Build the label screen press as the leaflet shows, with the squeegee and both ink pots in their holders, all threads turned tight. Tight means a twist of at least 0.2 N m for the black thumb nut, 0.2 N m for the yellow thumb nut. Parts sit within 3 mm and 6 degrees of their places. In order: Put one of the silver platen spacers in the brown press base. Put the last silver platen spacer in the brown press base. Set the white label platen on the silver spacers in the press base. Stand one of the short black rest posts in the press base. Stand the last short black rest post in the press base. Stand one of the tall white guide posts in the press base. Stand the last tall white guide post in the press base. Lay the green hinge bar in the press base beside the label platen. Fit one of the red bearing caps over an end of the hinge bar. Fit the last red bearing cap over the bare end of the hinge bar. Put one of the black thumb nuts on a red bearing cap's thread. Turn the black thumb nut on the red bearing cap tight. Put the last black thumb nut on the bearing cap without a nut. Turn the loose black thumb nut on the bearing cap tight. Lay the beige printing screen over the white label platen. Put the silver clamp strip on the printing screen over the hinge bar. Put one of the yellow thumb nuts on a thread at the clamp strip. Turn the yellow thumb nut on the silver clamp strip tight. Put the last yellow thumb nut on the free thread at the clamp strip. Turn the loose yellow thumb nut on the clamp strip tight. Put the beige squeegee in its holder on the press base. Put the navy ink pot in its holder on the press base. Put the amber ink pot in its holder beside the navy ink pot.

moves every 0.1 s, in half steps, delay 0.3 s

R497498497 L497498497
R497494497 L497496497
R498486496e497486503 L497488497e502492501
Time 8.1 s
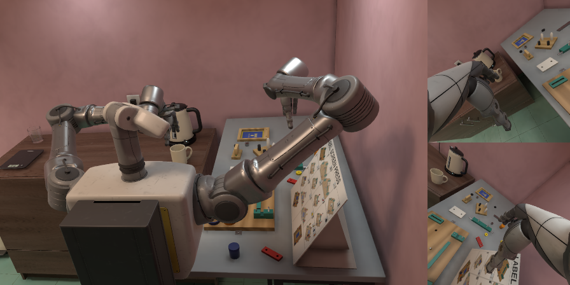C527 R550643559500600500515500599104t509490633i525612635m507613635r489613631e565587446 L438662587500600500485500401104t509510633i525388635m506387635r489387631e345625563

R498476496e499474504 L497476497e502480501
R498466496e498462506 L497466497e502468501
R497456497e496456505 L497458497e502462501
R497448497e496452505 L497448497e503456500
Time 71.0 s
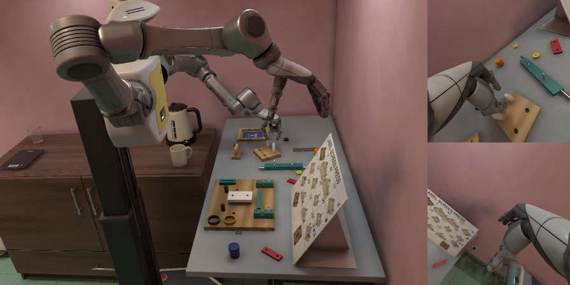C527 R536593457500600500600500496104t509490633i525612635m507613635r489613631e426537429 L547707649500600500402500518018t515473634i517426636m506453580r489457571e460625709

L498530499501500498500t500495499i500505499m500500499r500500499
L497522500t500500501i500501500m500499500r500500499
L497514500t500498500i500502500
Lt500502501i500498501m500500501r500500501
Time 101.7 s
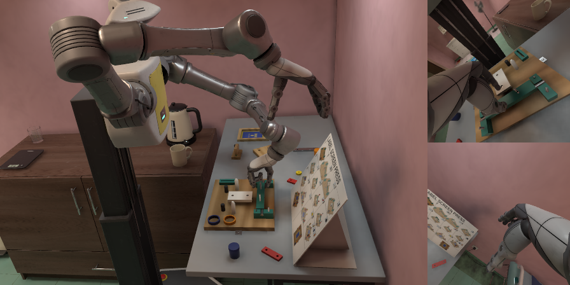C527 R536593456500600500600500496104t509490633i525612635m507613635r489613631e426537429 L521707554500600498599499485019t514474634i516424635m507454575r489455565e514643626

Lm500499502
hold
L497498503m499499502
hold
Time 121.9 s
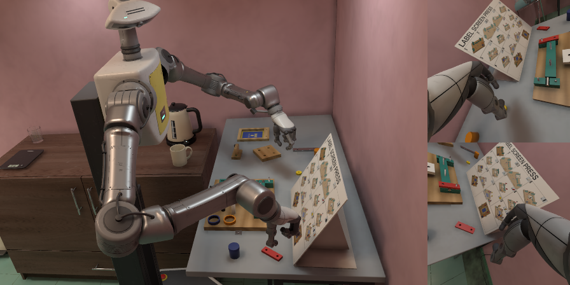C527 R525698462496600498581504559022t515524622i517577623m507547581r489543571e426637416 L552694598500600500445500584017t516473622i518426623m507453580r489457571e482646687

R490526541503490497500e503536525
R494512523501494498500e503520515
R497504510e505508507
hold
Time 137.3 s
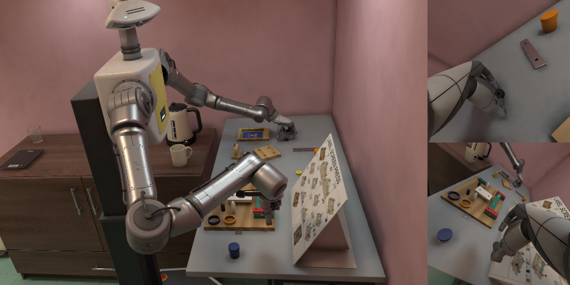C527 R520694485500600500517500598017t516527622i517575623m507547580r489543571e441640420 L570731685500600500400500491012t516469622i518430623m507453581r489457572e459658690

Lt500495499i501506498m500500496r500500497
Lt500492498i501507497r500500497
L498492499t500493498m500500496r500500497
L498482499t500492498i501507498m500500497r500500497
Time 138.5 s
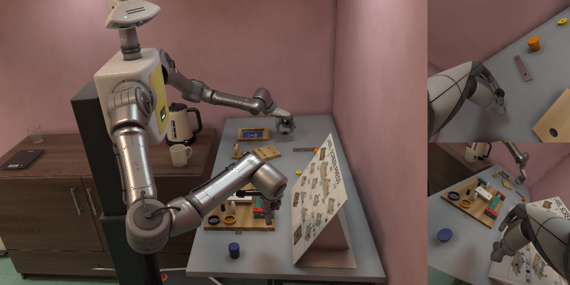C527 R520694485500600500517500598017t516527622i517575623m507547580r489543571e441640420 L566716674501600500400501499008t517467622i518432623m507453571r489456563e455655695

L459490382499524502500t500493498m500499499r500499499
L459488382499524502500t500493498r500499499
L459488382499524502500t500493498
L459488382500524500500t500493499e520520475
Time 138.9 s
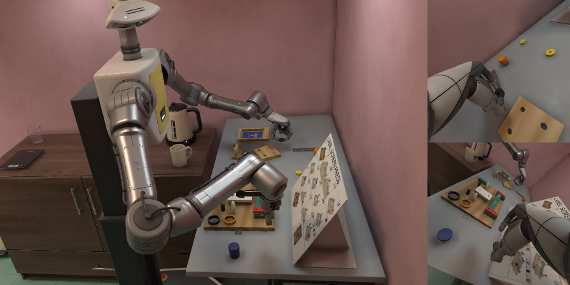C527 R520694485500600500517500598017t516527622i517575623m507547580r489543571e441640420 L557713649500600500401500517009t517467622i518432623m507452568r489455561e453658693

L460488383500524500500t500493499
L459488385499524502500t500493498
L457488384499524502500t500493498
L459488385497524500500t499493498
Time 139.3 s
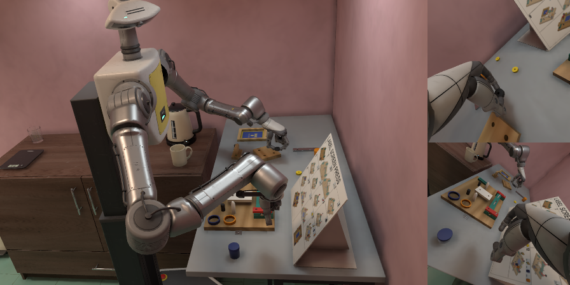C527 R520694485500600500517500598017t516527622i517575623m507547580r489543571e442640420 L548711623501600501406500534009t517467622i518432623m507452568r489454560e455663688

L458490387497524500500t499493498
L459490388499524502500t499493498
L464500402500520500500t499493498
L475518426500514500500t499493498
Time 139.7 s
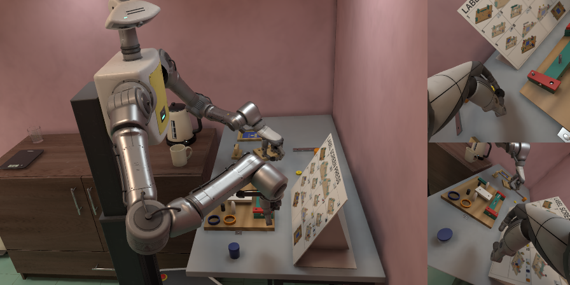C527 R520694485500600500517500598017t516527622i517575623m507547580r489543571e442640420 L539709597500600500414500550009t517467622i518432623m507452568r489454560e461668679

L484526456499510502500t499493498
R497498503 L491522482t499493498
L497514500t499493498
Lt499493498i501508497
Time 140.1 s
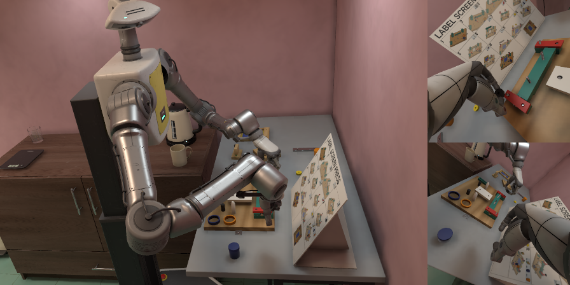C527 R520694485500600500517500598017t516527622i517575623m507547580r489543571e442640420 L532711578500600501421499562009t517467622i518432623m507452568r489454560e466674667

L497500503498500499500t499493498
Lt499493498
Lt499493498
Lt499493498
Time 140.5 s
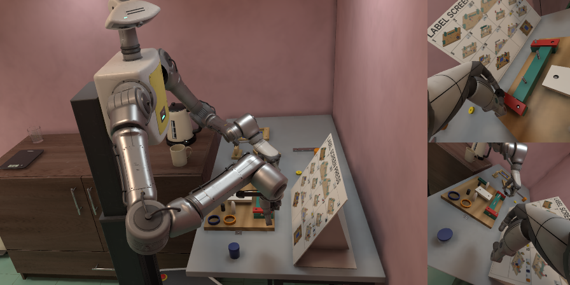C527 R520694485500600500517500598017t516527622i517575623m507547580r489543571e442640420 L532713577500600500422499563009t517467622i518432623m507452568r489454560e465675666

Lt499493498
L499500504t499493498
Lt499493498
Lt499493498
Lt499493498
Lt499493498
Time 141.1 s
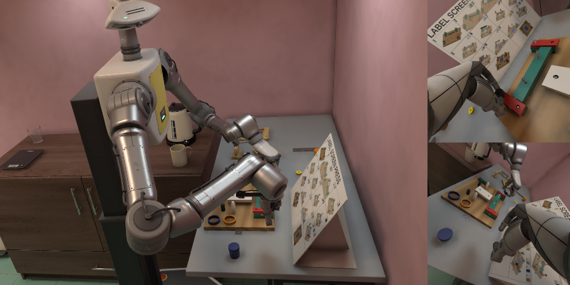C527 R520694485500600500517500598017t516527622i517575623m507547580r489543571e441640420 L532714577500600500422500563009t517467622i518432623m507452568r489454560e465675666

Lt499493498
L499500502t499493498
L500504503498500499500t499493498
L500506503t499493498
L499508502t499493498
L497508500t499493498
L499508502t499493498
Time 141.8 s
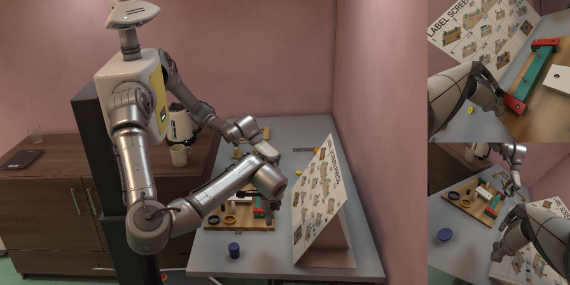C527 R520694485500600500517500598017t516527622i517575623m507547580r489543571e441640420 L532714577500600500422500563009t517467622i518432623m507452568r489454560e464675666

L499506502t499493498
L497506503t499493498
Lt499493498
L497500503t498493498
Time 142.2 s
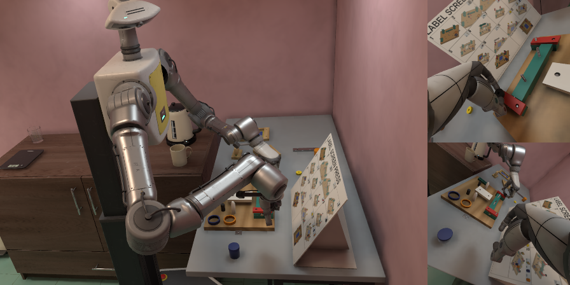C527 R520694485500600500517500598017t516527622i517575623m507547580r489543571e441640420 L533716577500600500422501563009t517467622i518432623m507452568r489454560e464676666

Lt498493498
Lt498493498
L497500503500504500500t499492498i502509496
L497498503500522500500t499487496i503514494
L499498504500546500500t499487496
L499498504502576501500t499486496i502515494
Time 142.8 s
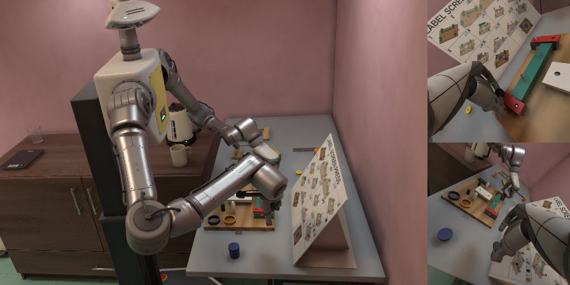C527 R520694485500600500517500598017t516527622i517575623m507547580r489543571e441640420 L533717577500600500422501563009t517467622i518432623m507452568r489454560e463676666

L497498503502598501500t499487496
L497496503499602502500t499487496
L499496502499596502500t499487496
L499496502500592503500t499487496i503515493e595416468
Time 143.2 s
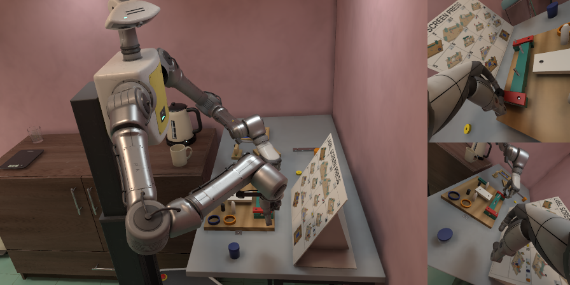C527 R520694485500600500517500598017t516527622i517575623m507547580r489543571e442640420 L533717577501600501456499590008t517466622i518432623m507452568r489454560e474665673

L496496502500592503500t499487496
L496496502500600503500t499487496
L497498500500608503500t499487495
L499498502500612503500t499487495
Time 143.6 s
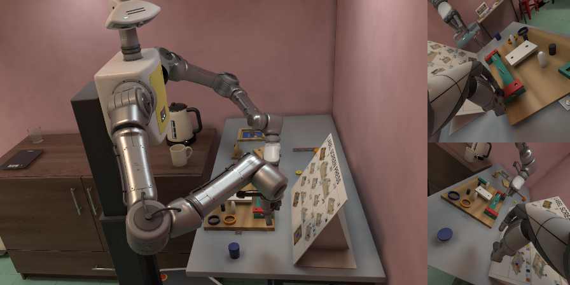C527 R520694485500600500517500598017t516527622i517575623m507547580r489543571e441640420 L533717577501600501526499597008t517466622i518432623m507452568r489454560e497643673

L497498503500614503500t499487495
L497498503502614501500t499487496
L497498503501614498500t499487496e536480401
L497498503501614498500t499487496
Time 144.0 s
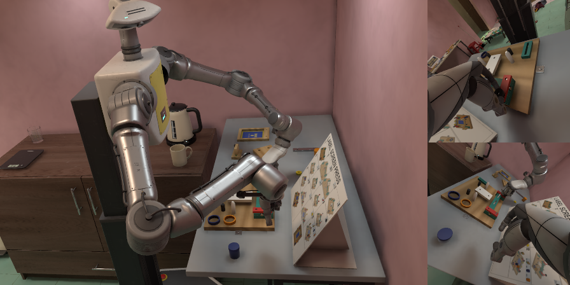C527 R520694485500600500517500598017t516527622i517575623m507547580r489543571e441640420 L533717576500600500588500547008t517466622i518432623m507452568r489454560e511637656

L499498502503614500500t499487496
L497498500503614500500t499486496e518476433
L497498500501614498500t499487496e524452442
L497498503501612498500t499487496
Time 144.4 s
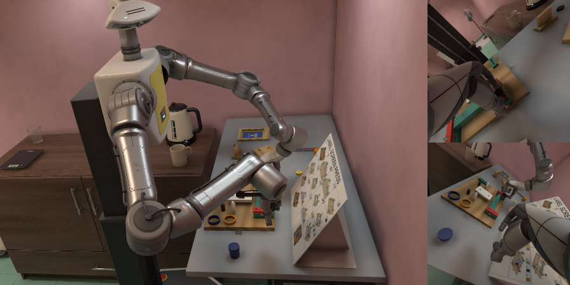C527 R520694485500600500517500598017t516527622i517575623m507547580r489543571e441640420 L532717576500600499593500463008t517466622i518432623m507452568r489454560e518633636

L499498502501604498500t499487496e520444459
L499498502500564500500t499486495
L499498502500522500500t499487495e507478485
L499498502500502500500t499486495
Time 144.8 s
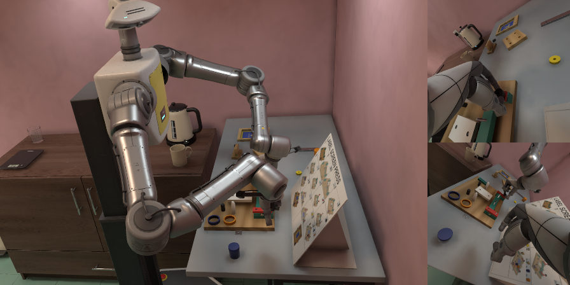C527 R520694485500600500517500598017t516527622i517575623m507547580r489543571e441640420 L532717576500600500533500406008t517466622i519432623m507452568r489454560e522626625

Lt498487496
Lt499490497i502511496
L499496502499494502500t500497499i501504499
L499496502497480500500t500501500i499500500
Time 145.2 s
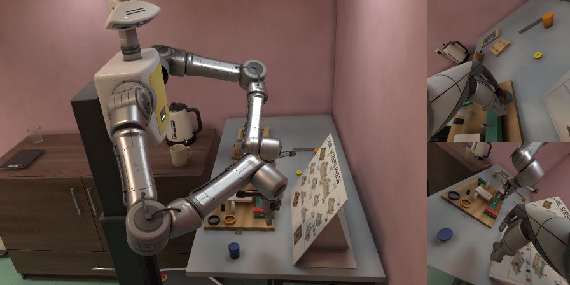C527 R520694485500600500517500598017t516527622i517575623m507547580r489543571e442640420 L532717576500600501514501401008t517466622i519432623m507452568r489454560e524619621

L499494502498442499500i500500499
L499490502498406499500i500500499
L499492502499390502500t500500499i500500499
L499496502499386502500t500503499i500498499e491520537
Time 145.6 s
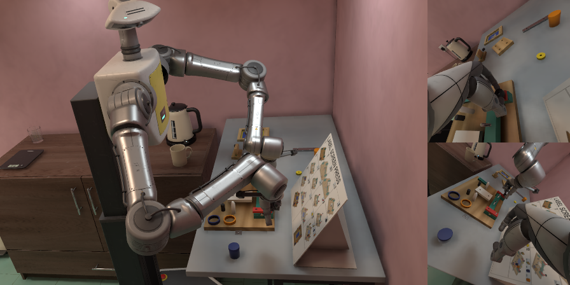C527 R520694485500600500517500598017t516527622i517575623m507547580r489543571e441640420 L532717576500600500525500403011t517468622i518431624m507452568r489454560e524620622

L499498502499386502500i500496500
L499498502497386500500i500497500m500500501r500501501e489512565
L497500503497386500500t500502501m500501506r500502505
L497498503497386500500m500502508r500503507
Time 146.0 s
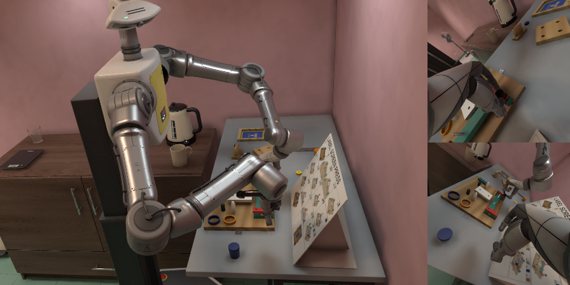C527 R520694485500600500517500598017t516527622i517575623m507547580r489543571e441640420 L533715576501600501588500452013t516470621i518429623m507452568r489454560e523624628

L496498505497384500500i499500501m500501508r500502507e469508599
L496498505497386500500m500500506r500500506
L496498502497390500500r500500504
L496498502498396499500
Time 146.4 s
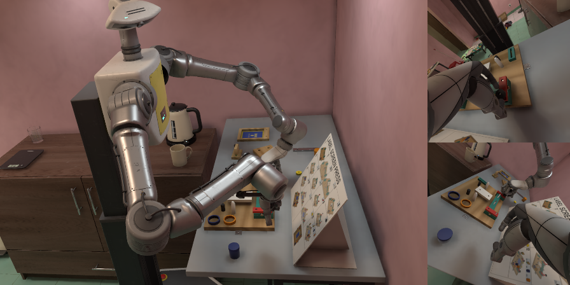C527 R520694485500600500517500598017t516527622i517575623m507547580r489543571e441640420 L533716576501600501594499534016t516472622i518426623m507454575r489457566e519626645

L496498502497408497500m500500501e466492568
L496498502496420499500
L496498502496430499500
L497500503496432499500e440562546
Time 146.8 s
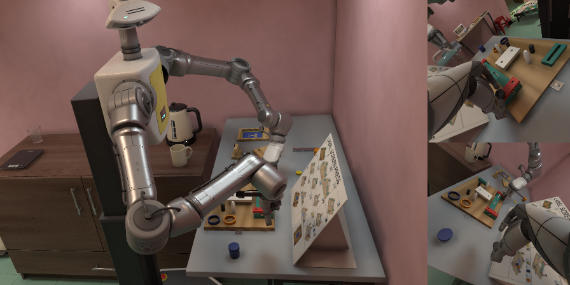C527 R520694485500600500517500598017t516527622i517575623m507547580r489543571e441640420 L533716577500600502541498591016t516472622i517426624m507453579r489457571e511626665

L497498503497426497500
L496498505498416499500
L495498503497402497500
L495500503498390496500
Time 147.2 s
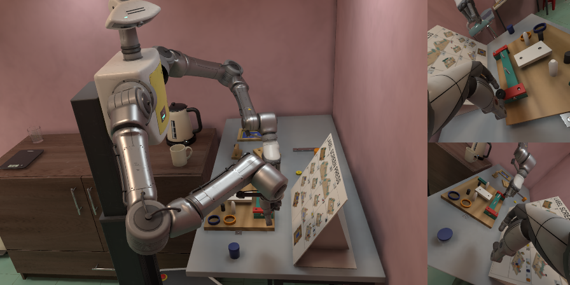C527 R520694485500600500517500598017t516527622i517575623m507547580r489543571e441640420 L533715577499600501488499599016t516472622i517426624m507453580r489457571e502631676

L494500501501386496500
L493500499501386496500
L494500498501386496500
L494502498501384498500e450584365
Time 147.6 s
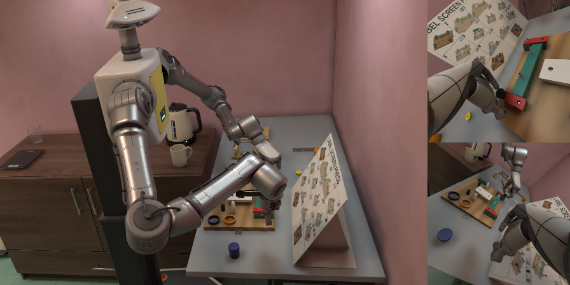C527 R520694485500600500517500598017t516527622i517575623m507547580r489543571e441640420 L532715578499600500424499565016t516472622i517426624m507453580r489457571e480658676

L497506497501384498500
L498508499504392498500e478544359
L496504499504434498500
L497500500503476500500
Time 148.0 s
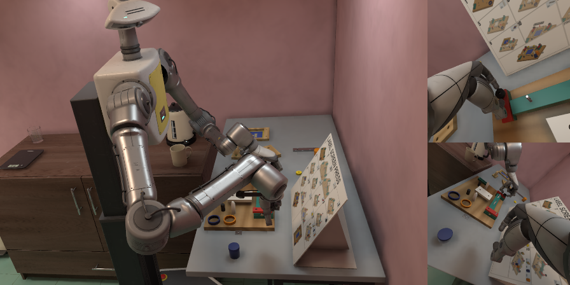C527 R520694485500600500517500598017t516527622i517575623m507547580r489543571e442640420 L532716577499600499401499485016t516472622i517426624m507453580r489457571e465681653

hold
hold
Lt500498500i500502500
Lt501495500i501506500
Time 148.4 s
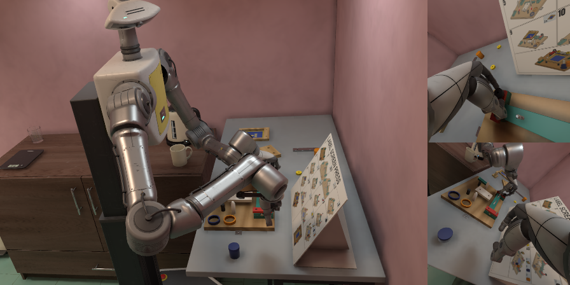C527 R520694485500600500517500598017t516527622i517575623m507547580r489543571e442640420 L532717576499600500415499447016t516472622i517426624m507453580r489457571e461687634

Lt501495500
Lt501495500i500501500
Lt500499500i500502499
Lt500495498i501508497m500500499r500500499
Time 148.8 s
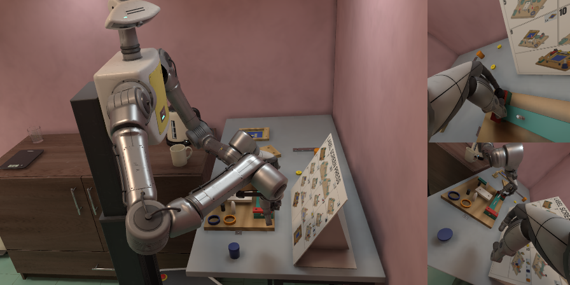C527 R520694485500600500517500598017t516527622i517575623m507547580r489543571e442640420 L532717577500600500415500447012t516469622i518429624m507453580r489457571e461687634

Lt501489496i503514494m500500497r500500497
Lt501485495i503517493m500500496
L497498500498504499500t501486495r500500497
L496496502498522499500t501486496m500500497r500500497
L497496503500546500500t501486496m500500497r500500497
L497496503500576500500t501487496m500500497r500500497e521470599
L498496506500600500500t501487496m500500497r500499497
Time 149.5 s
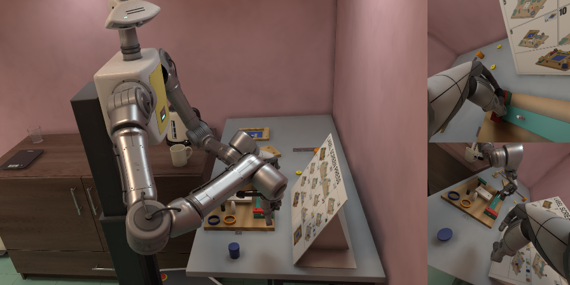C527 R520694485500600500517500598017t516527622i517575623m507547580r489543571e442640420 L532717577500600500415500448008t517467622i518430624m507453576r489457568e461687634

L499496507500610500500t501487495m500500497r500499497e543430635
L499496507497612500500t501487496m500500497
L501496506496612502500t501487496m500499497r500499498
L502496507499610502500t501488496e588374586
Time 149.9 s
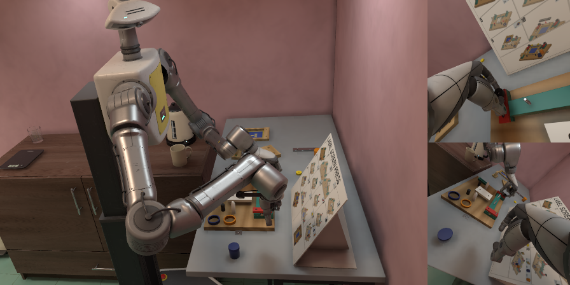C527 R520694485500600500517500598017t516527622i517575623m507547580r489543571e441640420 L532717577500600501400500498008t517466622i518430624m507453572r489456564e465681653

L501496506499608502500t501487496m500499499r500499499
L502496504497606503500t501488495m500499499r500498499
L502496504497594503500t501488496
L500496503497580503500t500488496
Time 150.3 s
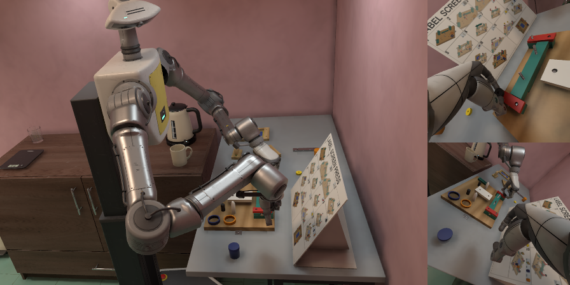C527 R520694485500600500517500598017t516527622i517575623m507547580r489543571e441640420 L532717577501600502432499573008t517466622i518430624m507452568r489455561e480659676

L497494503499566502500t500488496e587396449
L496496502500560503500t500488496e563432448
L496496502502564501500t500488496
L496496502502572501500t500488496
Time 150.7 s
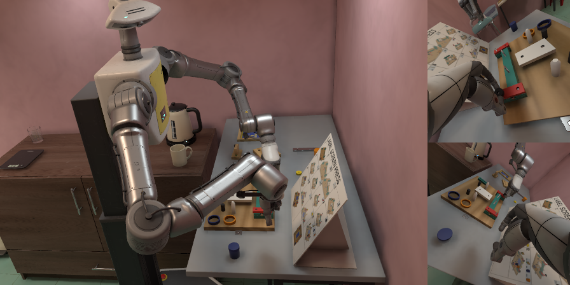C527 R520694485500600500517500598017t516527622i517575623m507547580r489543571e441640420 L533717577501600500497500600008t517465622i518430624m507451568r489453560e503629675

L496496502500586503500t500488496
L496496502500600503500t500487496
L497496500502608501500t500487496e535514400
L499496502503612500500t500487495
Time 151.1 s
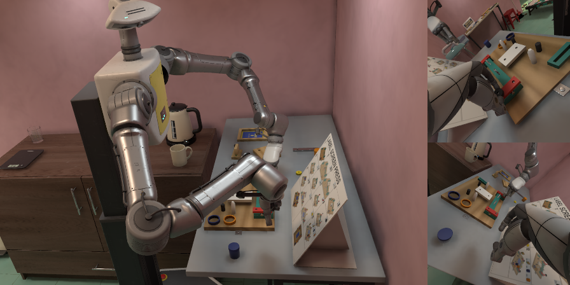C527 R520694485500600500517500598017t516527622i517575623m507547580r489543571e441640420 L533717577501600500544499590008t517466622i518430624m507451568r489453560e513621665

L497498503503612500500t500487495e530498393
L497498503503610500500t500487495
L497496503503610500500t500487495e516492410
L497496503501610498500t500487495
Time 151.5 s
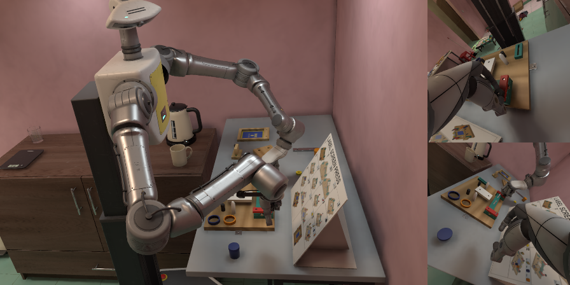C527 R520694485500600500517500598017t516527622i517575623m507547580r489543571e441640420 L533717576500600499595500531008t517466622i518431624m507451568r489453560e519624646

L496498502501610498500t501487495e509484435
L495496503501610498500t501487496
L496498505501610498500t500486496
L497498503501602498500t500486496e507476472
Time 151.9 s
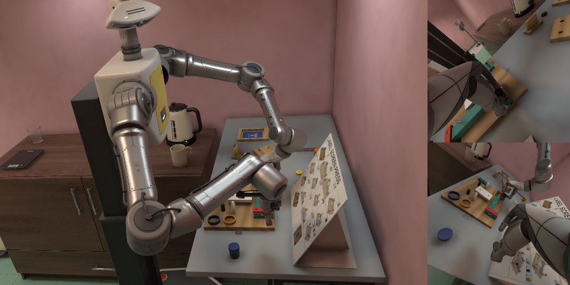C527 R520694485500600500517500598017t516527622i517575623m507547580r489543571e441640420 L532717576499600499587500451008t517466622i518431624m507451568r489453560e523623629

L497496503501564498500t501486495
L497498503t501486495
L497498503498502499500t501486495
Lt500486495
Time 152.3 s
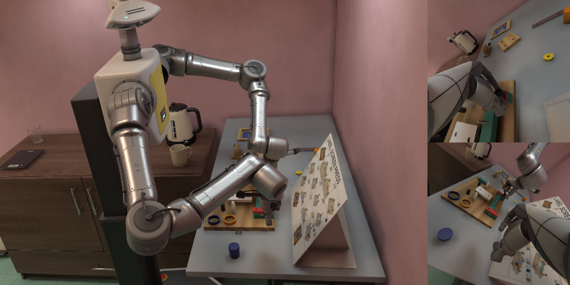C527 R520694485500600500517500598017t516527622i517575623m507547580r489543571e441640420 L532717576499600500524500403009t517467622i518432624m507451568r489453560e525618621

Lt500486495
Lt500489497i502510496
L497496503500492500500t500496499i501504499
L497494503500480500500t500501500i500499500
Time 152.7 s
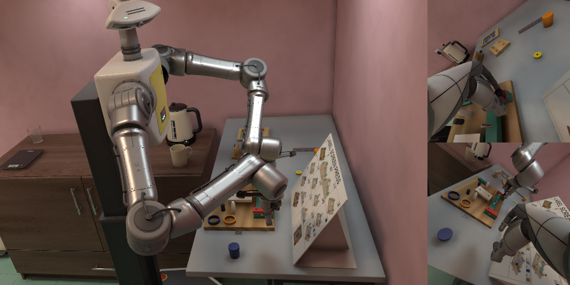C527 R520694485500600500517500598017t516527622i517575623m507547580r489543571e441640420 L532717576500600500513500401009t517467622i518432624m507451568r489453560e525617620

L499492502498444499500
L499490502498406499500t500500499
L500492503500388500500t500500499i500500499e493516531
L500496503499386502500t500503500i500498499e493514541
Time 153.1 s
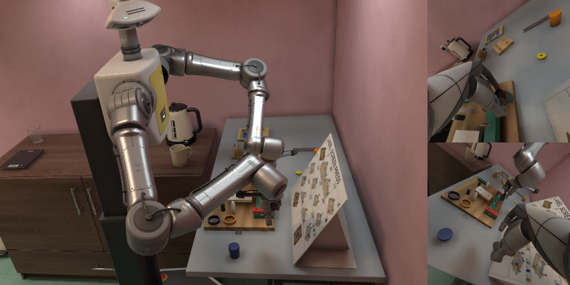C527 R520694485500600500517500598017t516527622i517575623m507547580r489543571e441640420 L532717576500600501525501403012t516469622i518430624m507451568r489453560e525617620

L500498503497384500500i499496500
L497498503497386500500m500501503r500501502
L497500503499384502500t500502500m500501506r500502506e483512581
L497498503497386500500m500500506r500503507
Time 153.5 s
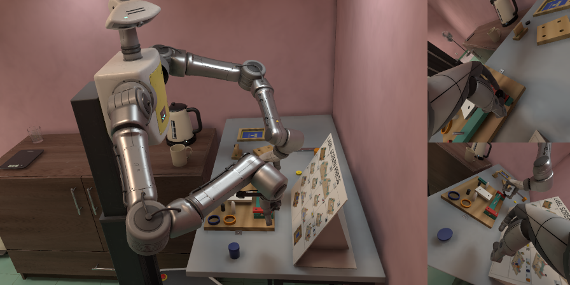C527 R520694485500600500517500598017t516527622i517575623m507547580r489543571e441640420 L533716576500600500588500453014t516470622i518429623m507451568r489453560e524621627

L497496503498386499500m500500507r500502507e472500598
L495498503498384499500m500500506r500501505
L496498502497388500500m500501505e465488595
L496498502496396499500r500500502
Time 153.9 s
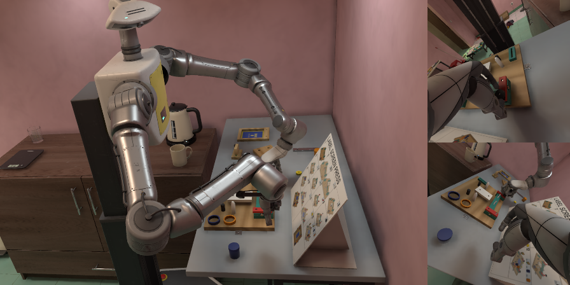C527 R520694485500600500517500598017t516527622i517575623m507547580r489543571e441640420 L533716577501600501593499536017t516472622i517426624m507452574r489456567e520623645

L496498502497412497500
L496498502497428497500
L496498502496436499500
L497498503496440499500
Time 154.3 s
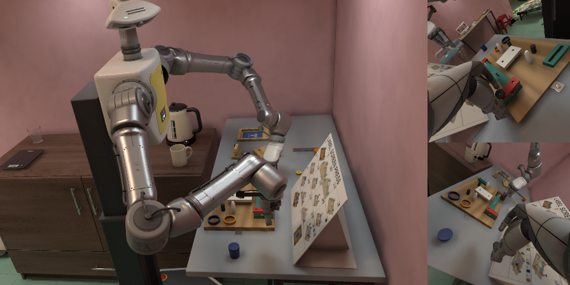C527 R520694485500600500517500598017t516527622i517575623m507547580r489543571e441640420 L533716577500600502538498592016t516473622i517426624m507453580r489456571e514620664

L497498503496432499500e417604552
L496500505497418497500
L495500506500402497500
L495498503500390497500
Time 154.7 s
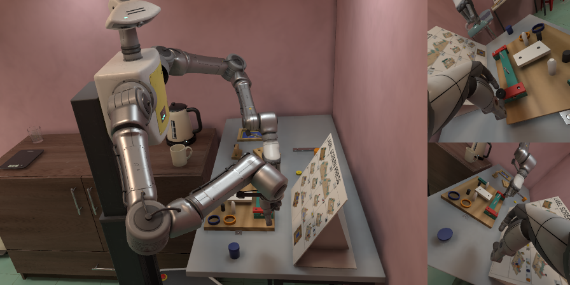C527 R520694485500600500517500598017t516527622i517575623m507547580r489543571e441640420 L533715577499600501491499600016t516473622i517426624m507453580r489456571e506624674

L494498501499384494500
L493500497501382496500e416628412
L494502495501384496500e438608389
L495502496503384497500e452592369
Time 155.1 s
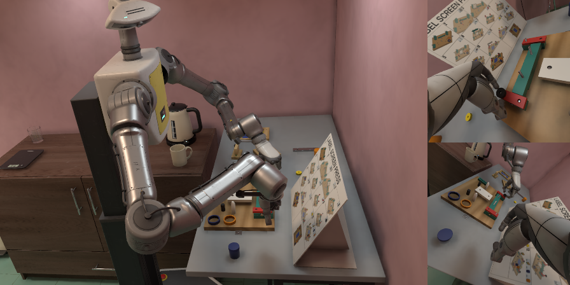C527 R520694485500600500517500598017t516527622i517575623m507547580r489543571e441640420 L532715578498600500425498567016t516473622i517426624m507453580r489456571e484654678

L497504497503384497500
L497506497503392497500e475552359
L497504497504432498500
hold
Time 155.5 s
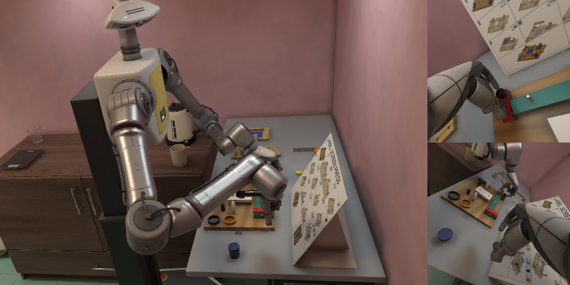C527 R520694485500600500517500598017t516527622i517575623m507547580r489543571e442640420 L532716577499600499401499486017t516473622i517426624m507453580r489456571e468678656

L497498503501496498500
hold
hold
hold
